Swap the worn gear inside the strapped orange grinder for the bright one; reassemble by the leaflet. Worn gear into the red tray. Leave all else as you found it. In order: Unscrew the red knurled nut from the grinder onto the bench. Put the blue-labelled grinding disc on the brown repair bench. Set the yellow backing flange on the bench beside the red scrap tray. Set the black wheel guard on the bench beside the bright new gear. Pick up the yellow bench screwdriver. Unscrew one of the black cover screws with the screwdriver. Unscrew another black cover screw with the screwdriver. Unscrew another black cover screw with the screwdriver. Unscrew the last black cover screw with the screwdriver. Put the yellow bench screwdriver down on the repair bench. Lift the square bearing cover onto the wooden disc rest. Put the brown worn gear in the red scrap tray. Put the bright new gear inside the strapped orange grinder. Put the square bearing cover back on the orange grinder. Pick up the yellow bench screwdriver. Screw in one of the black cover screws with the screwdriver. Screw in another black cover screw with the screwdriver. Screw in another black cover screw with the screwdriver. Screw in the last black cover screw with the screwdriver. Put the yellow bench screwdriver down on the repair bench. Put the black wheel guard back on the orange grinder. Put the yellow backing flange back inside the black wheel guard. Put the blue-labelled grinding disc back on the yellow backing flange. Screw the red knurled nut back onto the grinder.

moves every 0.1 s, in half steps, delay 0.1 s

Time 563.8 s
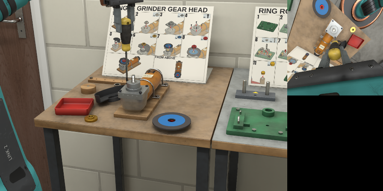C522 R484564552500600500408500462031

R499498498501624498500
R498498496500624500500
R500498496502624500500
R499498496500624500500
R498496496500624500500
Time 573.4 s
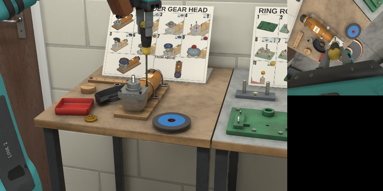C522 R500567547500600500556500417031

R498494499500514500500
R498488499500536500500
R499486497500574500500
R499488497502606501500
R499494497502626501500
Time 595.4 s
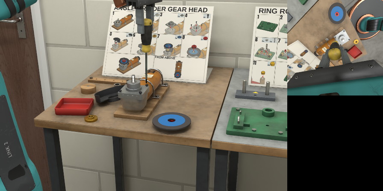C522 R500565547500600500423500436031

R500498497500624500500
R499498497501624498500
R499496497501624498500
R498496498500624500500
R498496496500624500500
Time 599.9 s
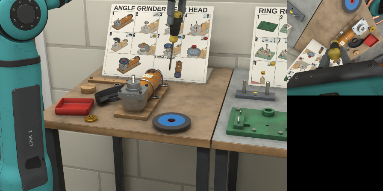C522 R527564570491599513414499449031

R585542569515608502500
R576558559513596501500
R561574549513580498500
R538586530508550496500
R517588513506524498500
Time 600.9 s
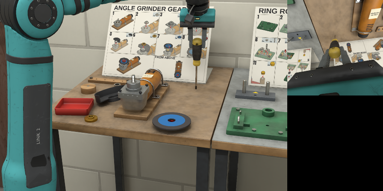C522 R543587583504596526401500517031

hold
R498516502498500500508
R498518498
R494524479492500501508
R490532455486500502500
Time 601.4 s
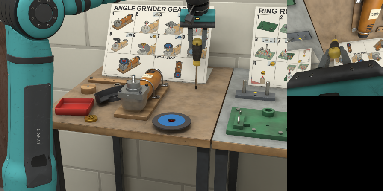C522 R543588582504597524402499517032

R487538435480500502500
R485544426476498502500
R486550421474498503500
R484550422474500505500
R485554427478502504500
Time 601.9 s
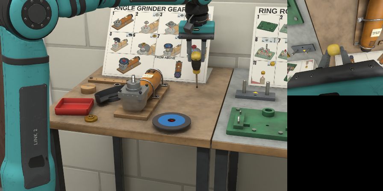C522 R541598567501600509401500517032

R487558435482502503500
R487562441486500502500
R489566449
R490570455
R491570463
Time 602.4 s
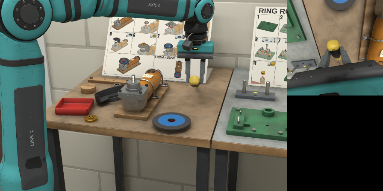C522 R538612555500600500402499518032

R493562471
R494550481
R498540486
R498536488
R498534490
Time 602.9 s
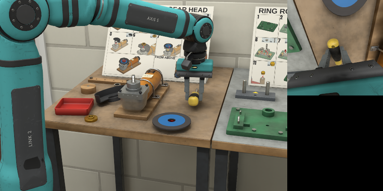C522 R538624551499600500402499518032

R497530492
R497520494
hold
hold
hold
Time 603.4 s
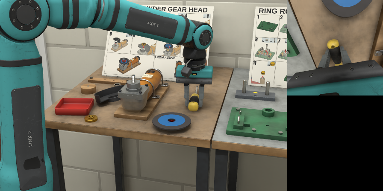C522 R537627550500600500402500518032

R498508498500500500514
hold
hold
hold
R498490498
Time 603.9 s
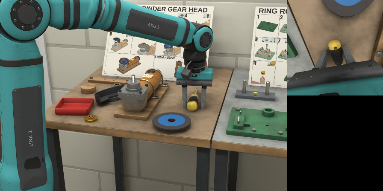C522 R537629550500600500402500518046

R498466500
R498436498
R491404497
R479386494500502500512
R450386491500504500500
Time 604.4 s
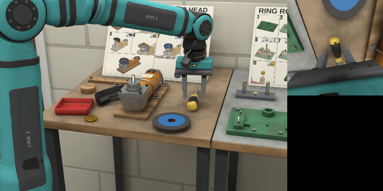C522 R536615550500600500402500518046

R420398484500506500500
R397412481500506500500
R387420478500508500500
R385428477500508500500
R382434477500508500500
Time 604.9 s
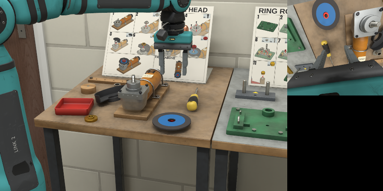C522 R516595546500600500403500523058

R380438477500508502500
R379442478499508502500
R395450480499508502500
R419462485
R452476491501504502500
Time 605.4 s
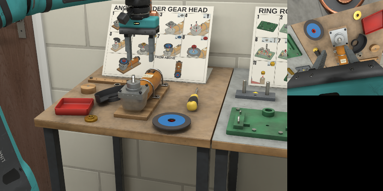C522 R492584542500600500404501528058

hold
R493496498
hold
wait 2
R499518498
R499540498
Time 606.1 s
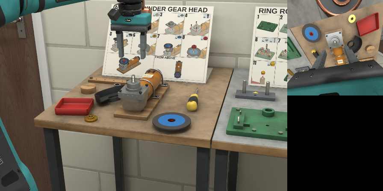C522 R489583542500600500404500529058

R499570496
R499586496
R499584496
R499570498
R499552498
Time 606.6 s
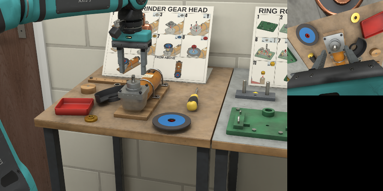C522 R489598542499600500404499529058

R499538498
R499522498
hold
hold
hold
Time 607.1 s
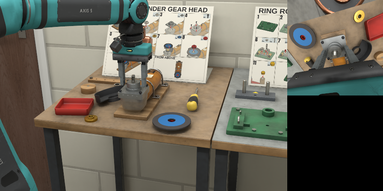C522 R489605542499600500404500529058

R499498498500500500460
R499498498500500500460
R499498498500500500460
R498498499502500499490
R499496498502500499490
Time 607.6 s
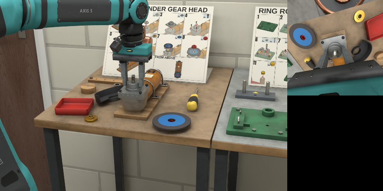C522 R489605542500600500404500529041

R499492498500500500490
R500488500
hold
hold
hold
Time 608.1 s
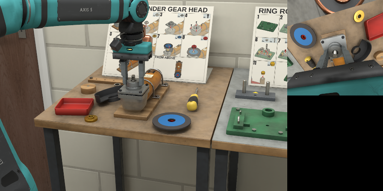C522 R490604542500600500404500529041

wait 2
R499468498
R498436499
R494400502
R488388510
R466414538
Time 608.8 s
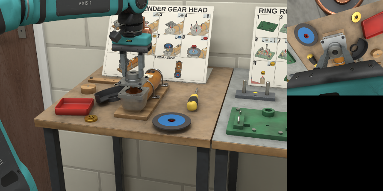C522 R489593542500600500404500529041

R441454566
R421492589
R412510596
R410522596
R410530596
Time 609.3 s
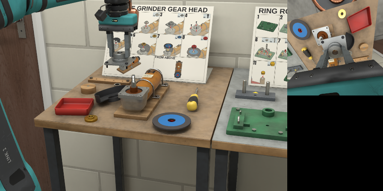C522 R475586558500600499404501529041

R413540593
R414546593
R415552593
R417554590
R423564584
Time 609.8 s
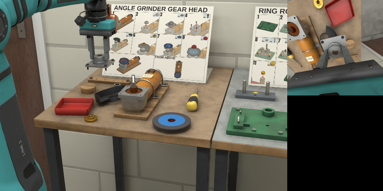C522 R457595579500600499404500529041

R432574573
R454588549
R476594524
R492580507
R498558499
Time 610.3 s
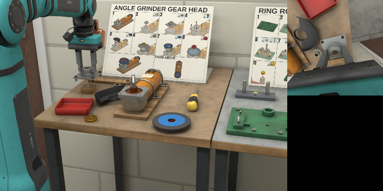C522 R446613591500600499404500529041

R499530498
hold
hold
hold
hold
R499500498500500500515
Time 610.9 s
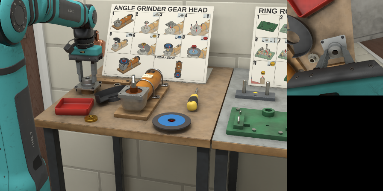C522 R446619592500600500404500529041

hold
hold
hold
R499494498
R501472496
R505448490
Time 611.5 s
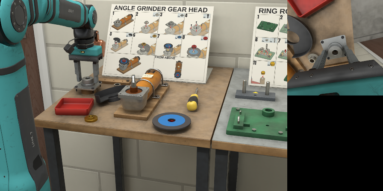C522 R446618591500600499404500529056

R524430470
R544428447502500499484
R563436426
R573444417
R576450412
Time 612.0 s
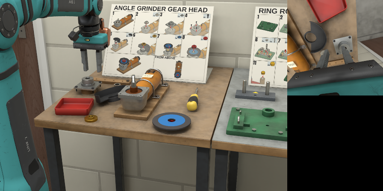C522 R455604580499600501404499529040

R577452411
R577454410
R579454409
R579456409
R579456409
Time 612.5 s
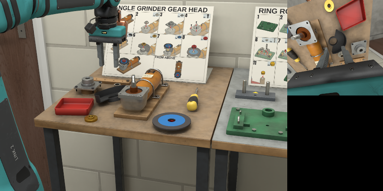C522 R472594561499600501404499529040

R579458409
R577460410
R566466423
R551474441
R531484463
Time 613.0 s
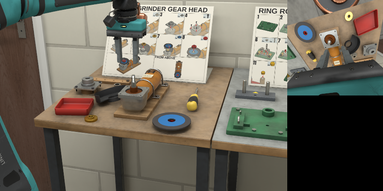C522 R488587544499600501404499529040

hold
hold
hold
hold
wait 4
R501520498
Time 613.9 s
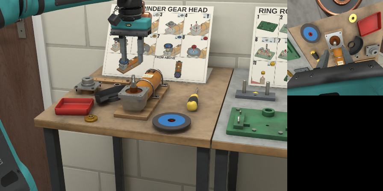C522 R489586542500600500404500529040

R501542498
R499570498
R499584498
R499584498
R499570498
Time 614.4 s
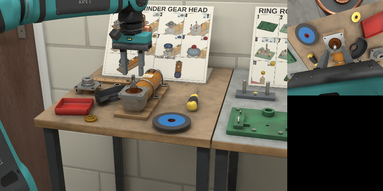C522 R490600542500600500404500529040

R499552498
R499538498
R499522498
hold
hold
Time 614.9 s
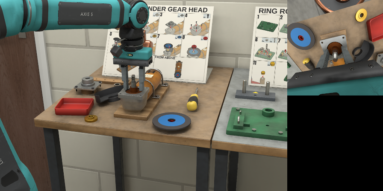C522 R490608542500600500404500529040

hold
R499498498500500500460
hold
hold
hold
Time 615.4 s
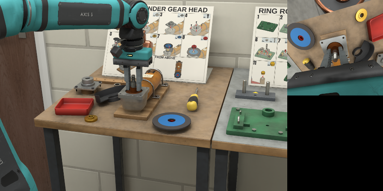C522 R490608542500600500404500529023

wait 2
R499474498
R499446498
R499412498
R494396500
R470406503
R440430508
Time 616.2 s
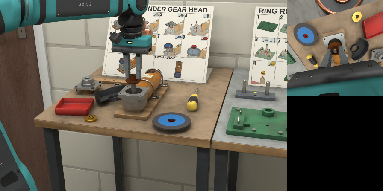C522 R489594542500600500404500529023

R408468514
R390498517
R384524519
R386538518
R390548517
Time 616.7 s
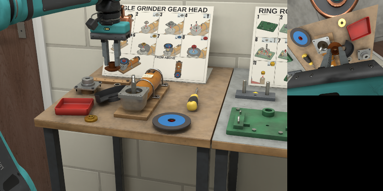C522 R469591546501600500404501529023

R392558516
R394562516
R400562516
R416552513
R436540509
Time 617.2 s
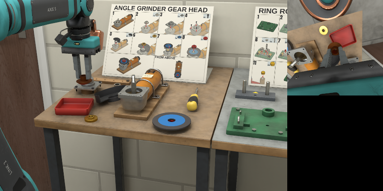C522 R446603549501600500404501529023

R461524503
R482510501
R494502500
hold
hold
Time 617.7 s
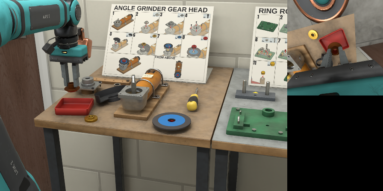C522 R440607551500600500404500529023

R499522498
R499548498
R499570498
R501574498
R501562498
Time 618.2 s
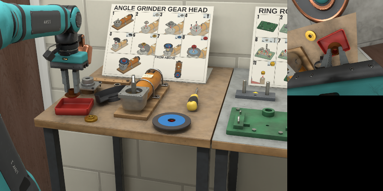C522 R439618551500600500404500529023

R499546498
R499524498
hold
hold
R499502498499498498513
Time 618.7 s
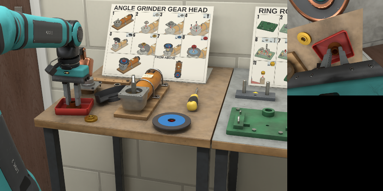C522 R439624551500600500404499529023

hold
hold
R501498498500500500500
R501492498
R500472500
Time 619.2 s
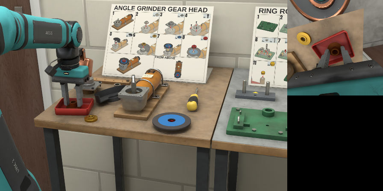C522 R440624551500600500404500529036

R501448502
R512426513
R526418530500500500504
R546434555
R560460576
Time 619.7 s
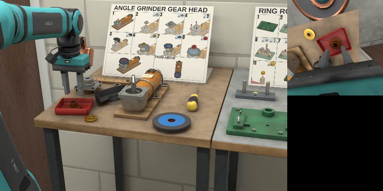C522 R442612554500600500404500528040

R573480591
R576486594
R576488594
R576488594
R576488594
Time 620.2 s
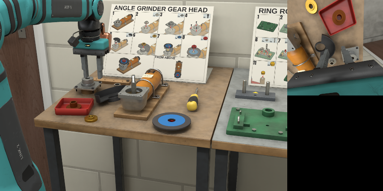C522 R458607574500600500404500529040

R573488591
R562490575
R546492557
R526494532
hold
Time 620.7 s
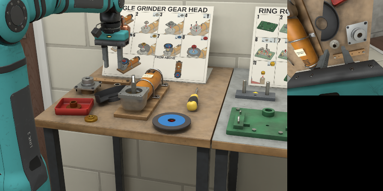C522 R471605591500600500404500529040

R502496501
hold
hold
R499526498
R499556498
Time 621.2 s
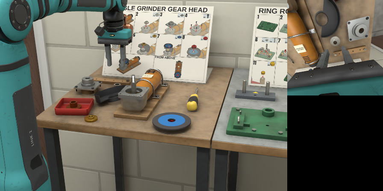C522 R472606592500600500404500529040

R499582496
R497590497
R497578497
R499556498
R499530498
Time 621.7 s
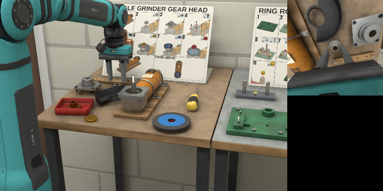C522 R472622592500600500404500529040

hold
hold
hold
R499498498500500500460
hold
